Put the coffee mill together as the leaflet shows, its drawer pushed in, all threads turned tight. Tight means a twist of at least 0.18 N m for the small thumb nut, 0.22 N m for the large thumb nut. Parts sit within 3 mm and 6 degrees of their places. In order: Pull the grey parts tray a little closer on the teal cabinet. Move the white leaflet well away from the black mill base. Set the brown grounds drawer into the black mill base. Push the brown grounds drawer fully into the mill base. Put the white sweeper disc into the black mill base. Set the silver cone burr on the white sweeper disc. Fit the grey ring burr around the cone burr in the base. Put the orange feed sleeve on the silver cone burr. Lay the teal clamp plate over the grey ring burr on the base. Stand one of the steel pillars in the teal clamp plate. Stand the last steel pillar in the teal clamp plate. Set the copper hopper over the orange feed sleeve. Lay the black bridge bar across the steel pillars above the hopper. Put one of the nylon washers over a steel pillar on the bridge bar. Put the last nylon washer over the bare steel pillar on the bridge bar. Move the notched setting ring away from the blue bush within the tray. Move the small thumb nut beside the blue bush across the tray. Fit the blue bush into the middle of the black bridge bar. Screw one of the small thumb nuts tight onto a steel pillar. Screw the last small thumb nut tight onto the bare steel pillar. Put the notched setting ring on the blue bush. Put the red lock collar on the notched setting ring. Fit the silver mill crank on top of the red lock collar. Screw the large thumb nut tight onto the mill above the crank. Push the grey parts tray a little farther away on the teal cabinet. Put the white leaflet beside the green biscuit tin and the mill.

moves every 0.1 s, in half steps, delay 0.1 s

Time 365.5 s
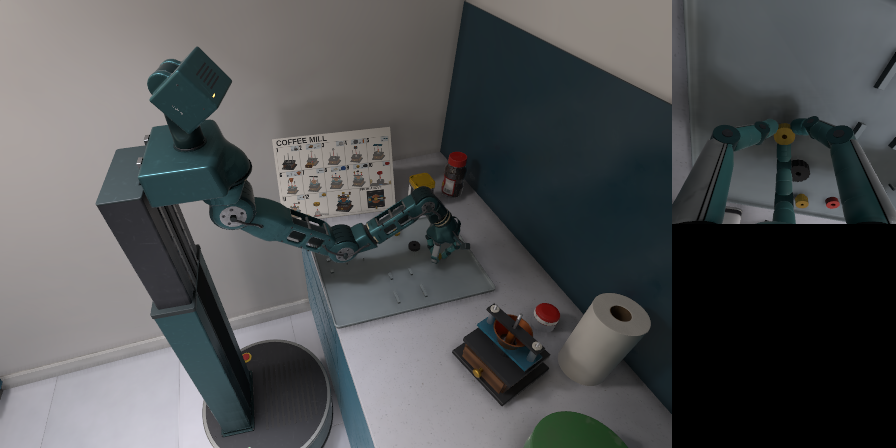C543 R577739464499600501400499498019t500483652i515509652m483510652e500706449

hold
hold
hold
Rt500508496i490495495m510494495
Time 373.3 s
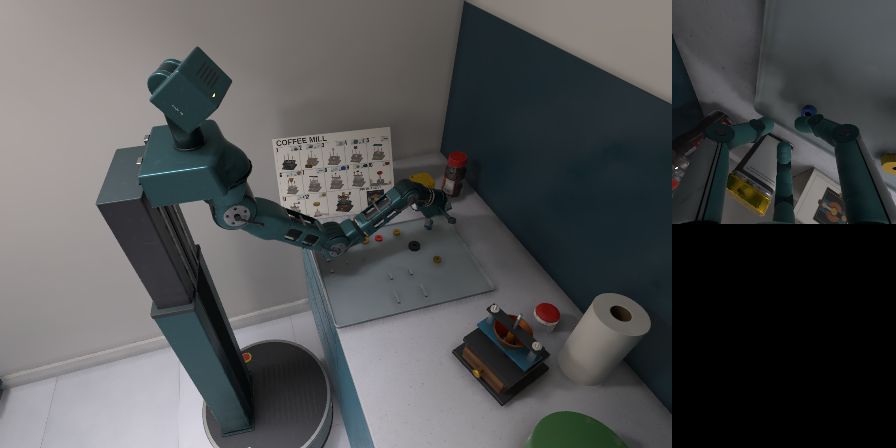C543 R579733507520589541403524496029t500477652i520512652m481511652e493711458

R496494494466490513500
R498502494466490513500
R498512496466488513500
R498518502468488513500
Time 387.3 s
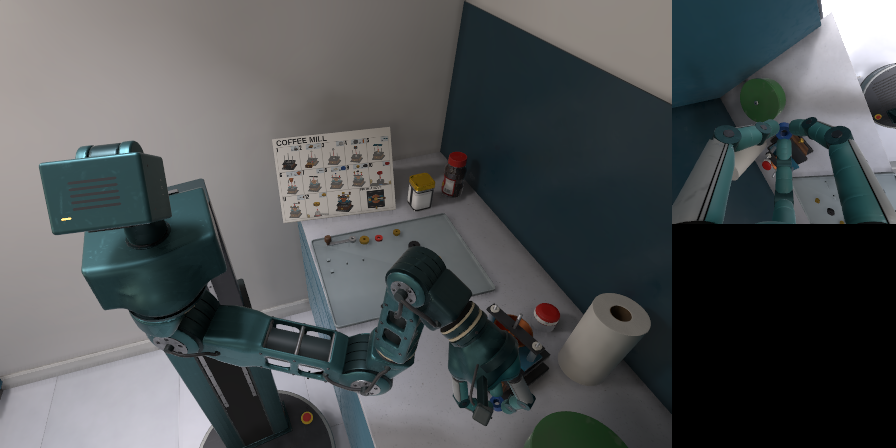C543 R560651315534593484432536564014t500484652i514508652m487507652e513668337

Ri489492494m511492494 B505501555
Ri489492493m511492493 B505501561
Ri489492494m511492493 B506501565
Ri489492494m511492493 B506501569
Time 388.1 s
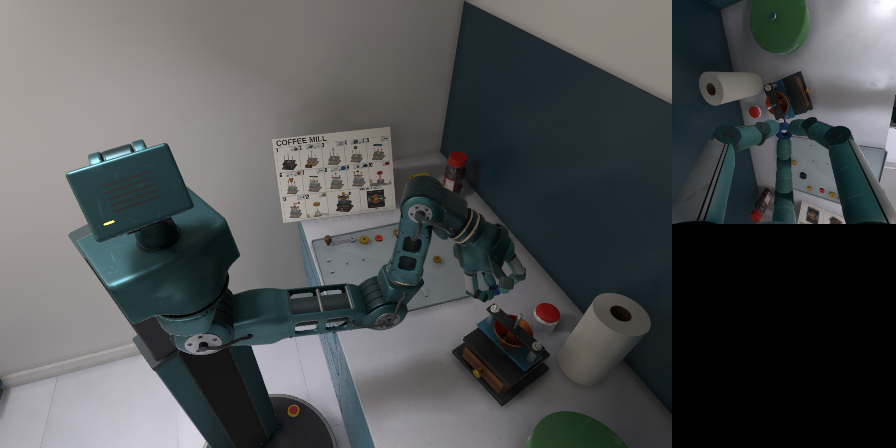C543 R573651369538593498413536532014t500484652i514508652m487508652e521668370

Ri489492493m511492493 B507501582
Ri489492493m511492493 B508501583
Ri489492493m511492493 B507501583
Ri490492494m511492493 B507501583
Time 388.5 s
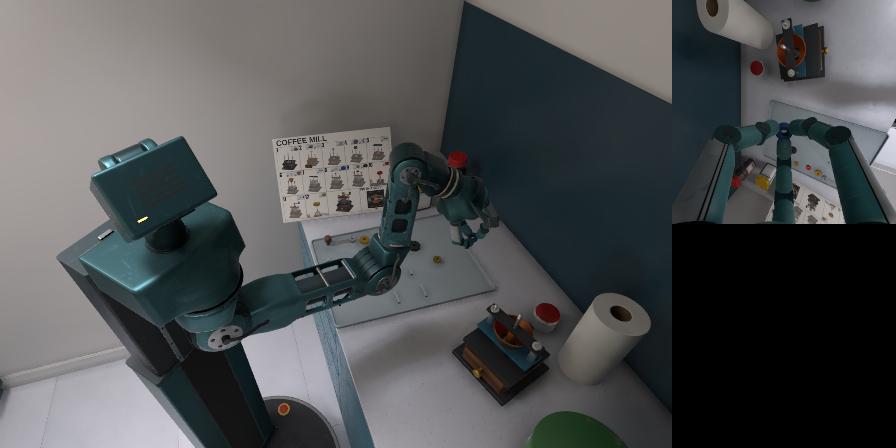C543 R571651404537593508407536509014t500484652i513508651m487508652e520668392

Ri490492494m511492493 B507501582
Ri490492494m511492493 B507501580
Ri490492494m511492493 B507501578
Ri490492494m511492493 B507501576
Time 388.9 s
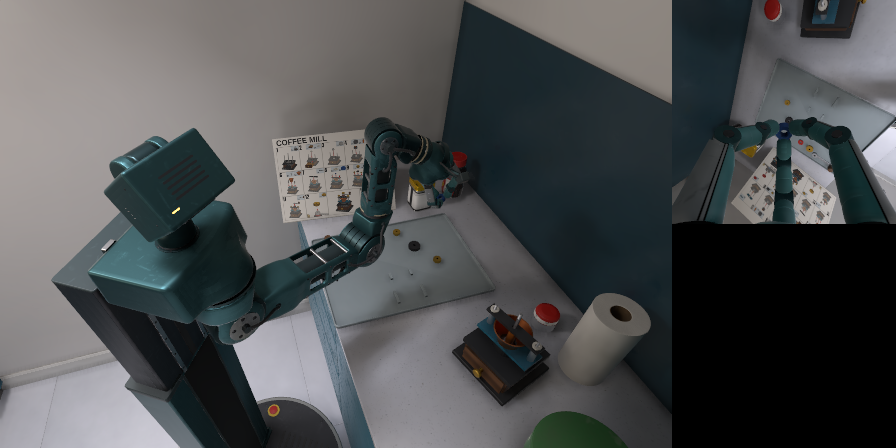C543 R559651437534593516408536486014t500484652i514508651m487508651e513668412

Ri490492494m511492494 B506501573
Ri490492494m511492494 B505501568
Ri490492494m511492494 B505501563
Ri490492494m511492493 B505501559
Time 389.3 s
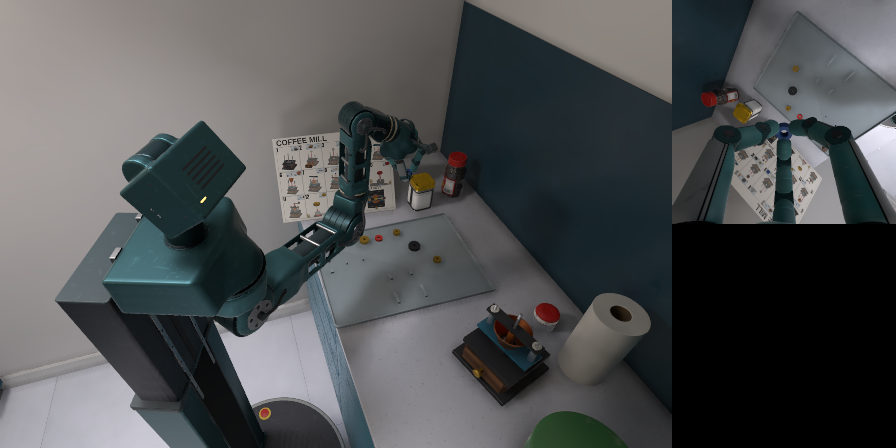C543 R543651462530593523413536467014t500484652i513508651m487508652e503668429

Ri490492494m511492493 B505501553
Ri490492494m511492493 B504501547
Rt500510495i490492494m511492494 B503501541
R502498498i490492494m511492494 B503501535
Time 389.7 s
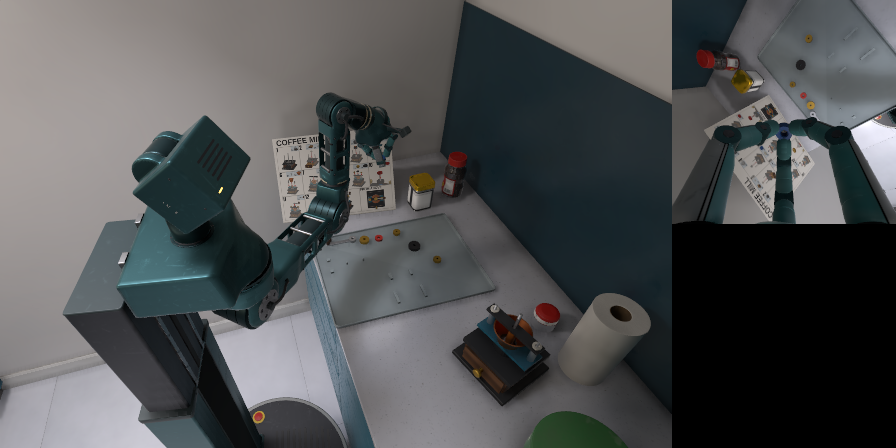C543 R528651478526593528419536454014t500484652i514508651m487508651e493668439

Ri490492494m511492494 B502501529
Ri490492494m511492493 B501501522
Ri490492494m511492493 B501501515
R502500498i490492494m511492493 B501501508
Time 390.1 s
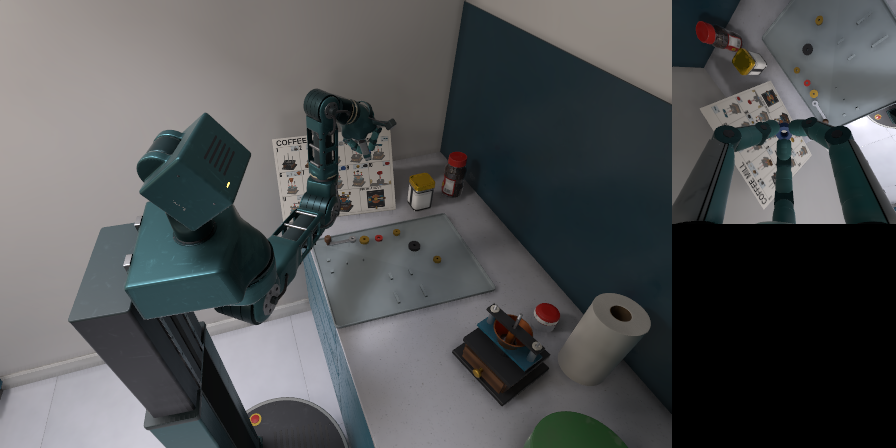C543 R519651485523593530423536447014t500485651i514508651m487508652e487668444

Ri490491494m511492493
Ri490491494m511492493
Ri490491494m511492493
Ri490491494m511492494
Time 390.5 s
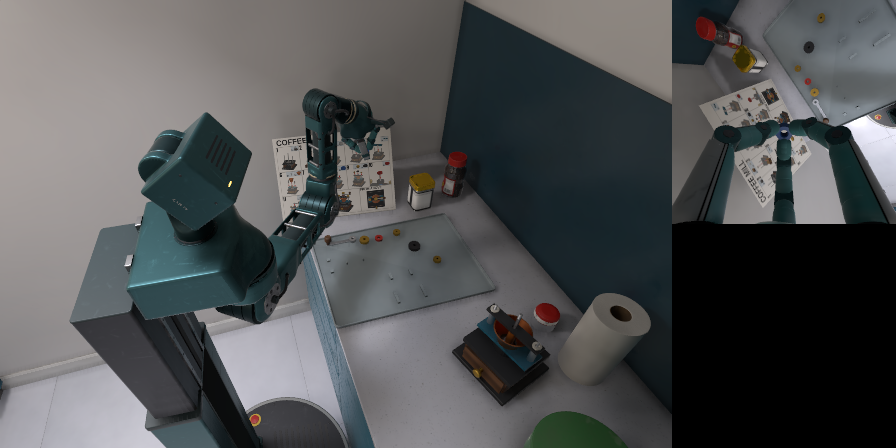C543 R519651486523593530424536447014t500485651i514508651m487508651e487668445

Ri490491494m511492494
Ri490491494m511492494
R500500500i490491494m511492493
Ri490491494m511492493
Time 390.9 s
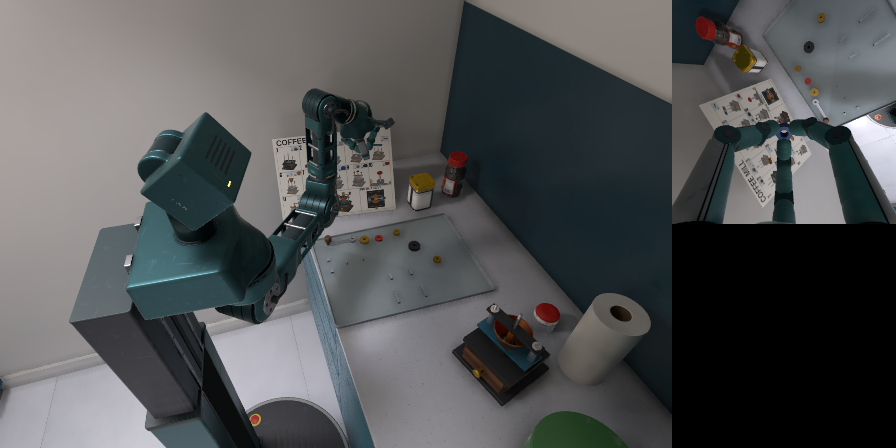C543 R519651486523593530424536447014t500485651i514508651m487508651e487668445

Ri490491494m511492493
Ri490491494m511492494 B500500500
R516506489500504500500i490491494m511492494
R541516475500512500500i490491494m511492494
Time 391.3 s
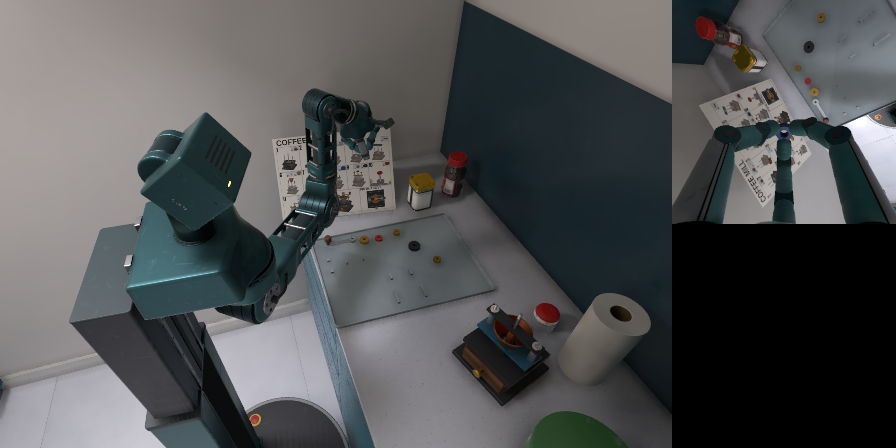C543 R519651486523593530424536447014t500485651i514508651m487508651e486668445

R567524458500518500500i490491494m511492494
R580528447502522500500i490491494m511492494
R582528441500524500500i490491494m511492493
R580528437498524500500i490491494m511492493
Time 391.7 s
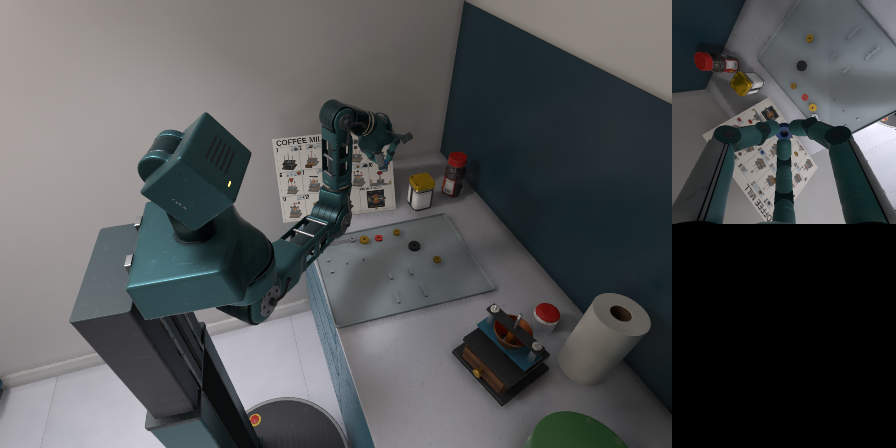C543 R534657476527592527417537458014t500485651i514508651m487508652e494673440

R578526435498522500500i490491494m511492493
R576526431498522502500i490491494m511492494
R574524428498522504500i490491494m511492494
R572524426496522504500i490491494m511492494
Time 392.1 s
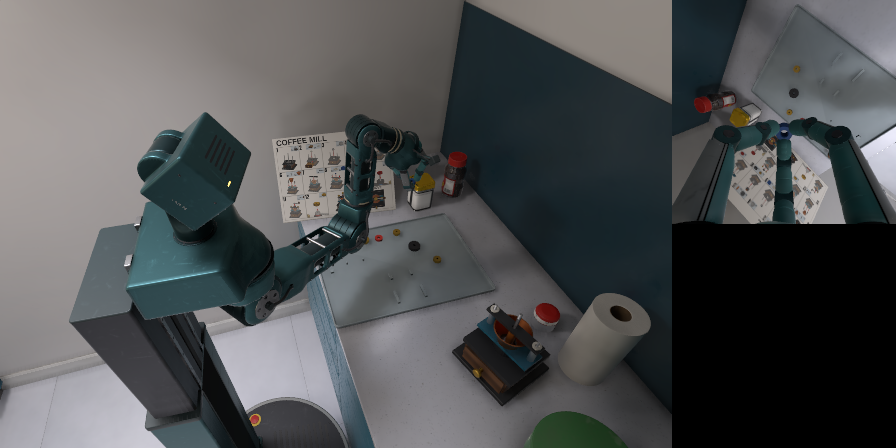C543 R551662461530593521410535473014t500485651i514508651m487508651e505678432

R570522424496522504500i490491494m511492494
R566522424496520504500i490491494m511492494
R563520422496520506500i490491494m511492493
R563520418496522508500i490491494m511492493
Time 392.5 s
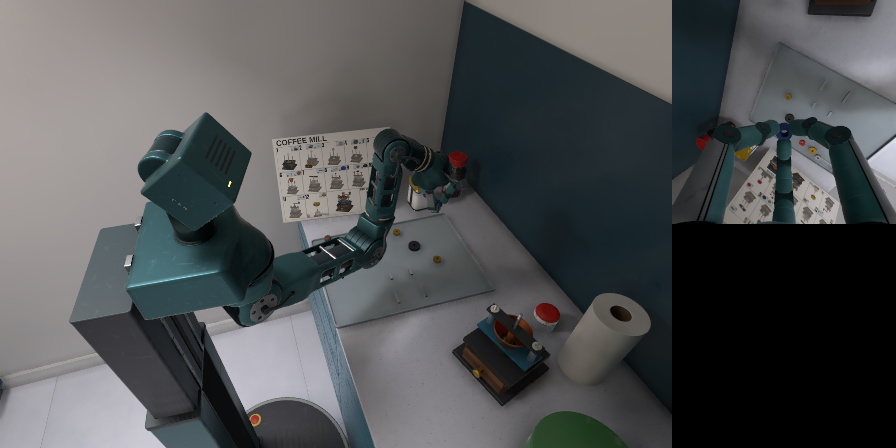C543 R566668444529595514406531486014t500485651i514508651m487508652e515681421

R561518414498522508500i490491494m511492493
R557516412498520508500i490491494m511492494
R555514412496520510500i490491494m511492494
R553514410496520512500i490491494m511492494
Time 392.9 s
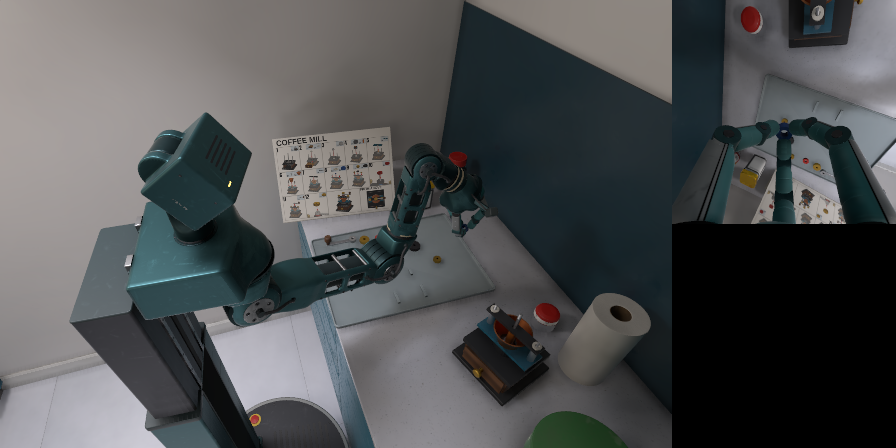C543 R579671425524597508403524501014t500485651i514508651m487508651e525681409

R549514408498520512500i490491494m511492494
R547514406498520512500i490491494m511492494
R547514406498520512500i490491494m511492494
R545514406498522514500i490491494m511492493
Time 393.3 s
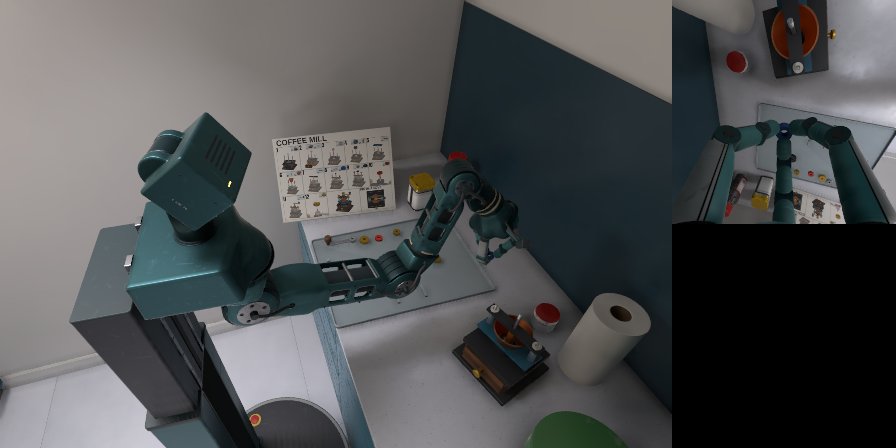C543 R589675405515599503402514516014t500485651i514508651m487508652e532678396

R545516404498522514500i490491494m511492493
R543518407498520514500i490491494m511492493
R535522419498518512500i490491494m511492494
R526522437498514508500i490491494m511492494
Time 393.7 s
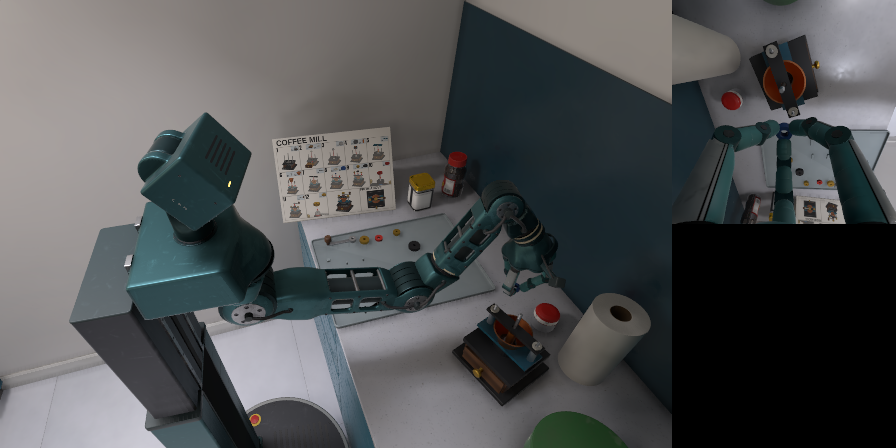C543 R599679384504600501405503531014t500485651i514508651m487508651e538673383

R517516463498508504500i490491494m511492494
R508508486498504502500i490491494m511492494
Ri490491494m511492494
Ri490491494m511492493
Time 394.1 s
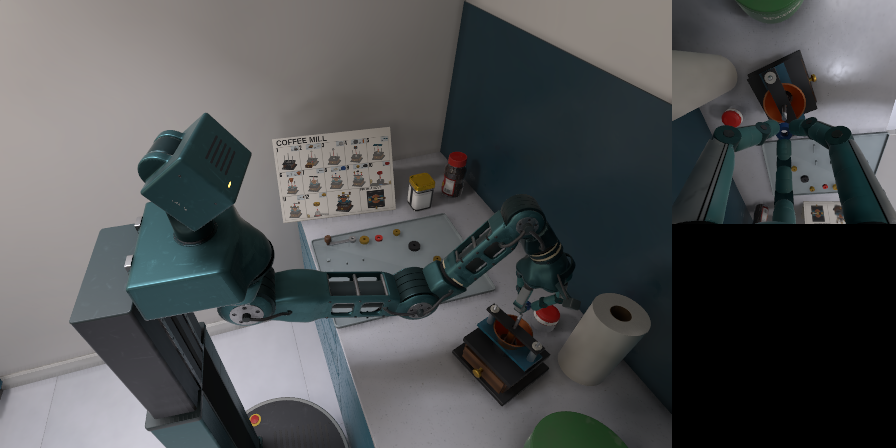C543 R602682377500600500407500537014t500485651i514508651m487508652e539671378

Ri490491494m511492493
Ri490491494m511492493
Ri490491494m511492494
Ri490491494m511492494
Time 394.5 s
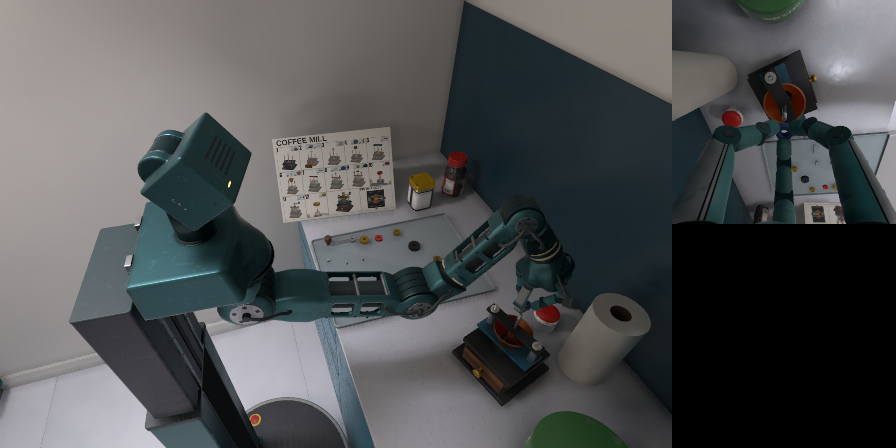C543 R602682377500600500407500537014t500485651i514508651m487508651e539671378

Ri490491494m511492494
R500508502i490491494m511492494
R500522502502500502500i490491494m511492494
R498530502i490491494m511492493
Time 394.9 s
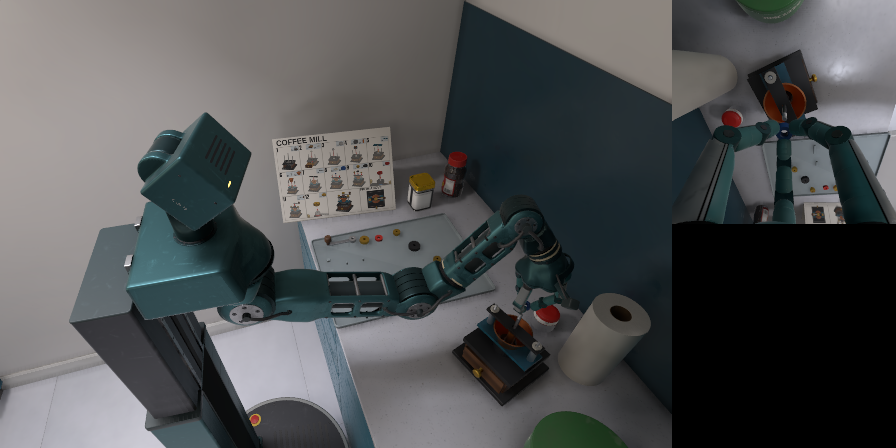C543 R602683378500600500407500536014t500485651i514508651m487508652e539672378

R498528500i490491494m511492493
R500522500i490491494m511492493
R500520500i490491494m511492494
R500520500i490491494m511492494
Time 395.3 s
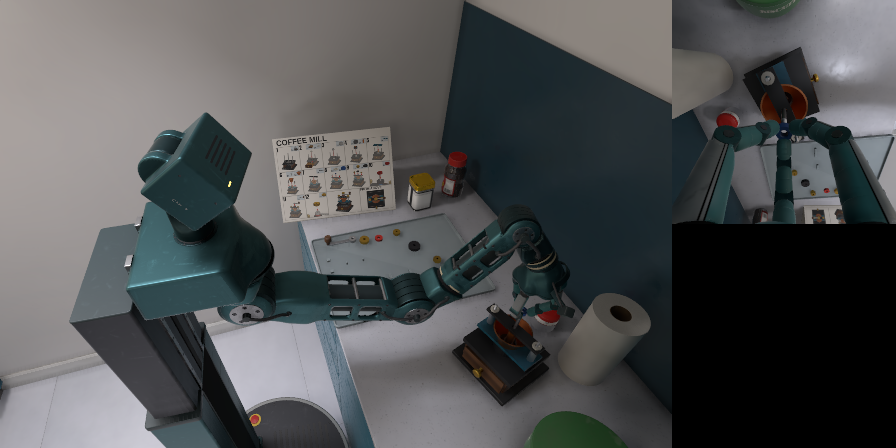C543 R601689378499600501407499536014t500485651i514508651m487508651e538676378

R500524500i490491494m511492494
R500538500i490491494m511492494
R500552500i490491494m511492494
R500552500i490491494m511492493
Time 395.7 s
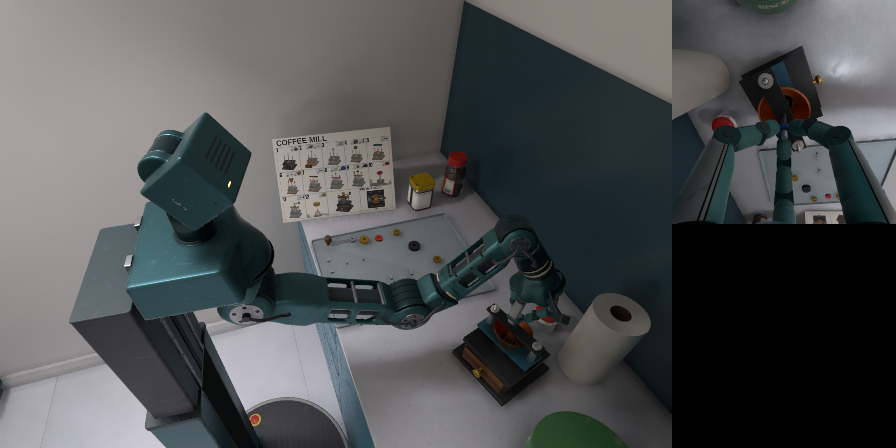C543 R601696378499600501407499536014t500485651i514508651m487508652e537680377

R500538500i490491494m511492493
R500520500i490491494m511492493
Ri490491494m511492494
Ri490491494m511492494
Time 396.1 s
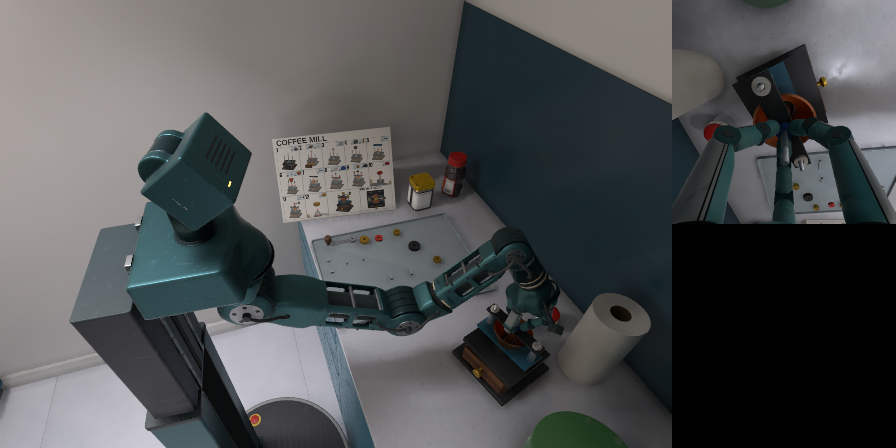C543 R601703378499600501407499536014t500485651i514508651m487508651e534686377

Ri490491494m511492494
Rt500509496i490492494m511492494
Rt500504498i495496497m505496497
Rt500499500i500500501m501500500
Ri501500500m499500500
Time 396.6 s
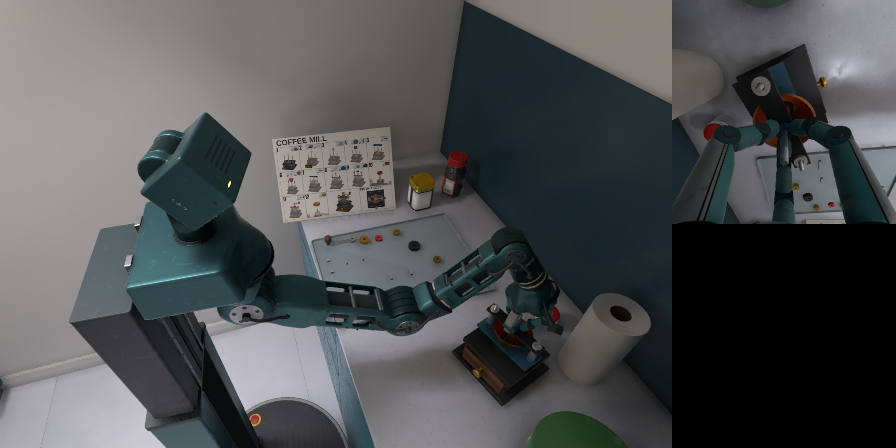C543 R601703378499600501407499536015t500484651i514508652m486508652e534686377

Rt500498500i501501500m499501500
Rt500498500i502501499m498501500
Rt500497500i503502500m497502500
Rt500493500i505503500m493504500
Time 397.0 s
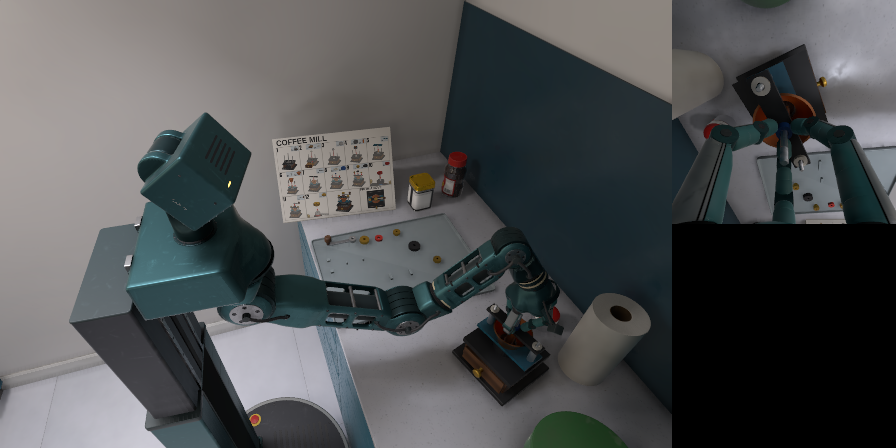C543 R601703378499600501407499536019t500482652i516509652m485509652e534686377

Rt500492501
Rt500492501
Rt500494501i502501501m498501501
hold
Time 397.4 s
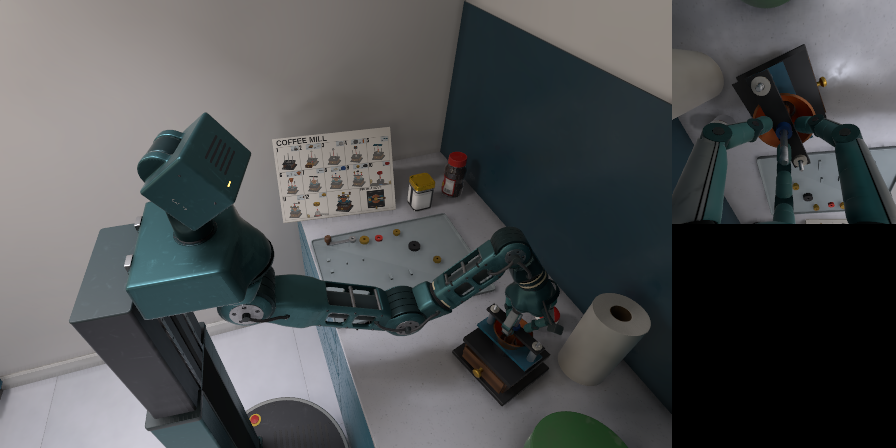C543 R601703378499600501407499536032t500474652i520512652m479512652e534686377

hold
Rt500502500
Rt500503500
R500480500t500503500
R500448500t500502500
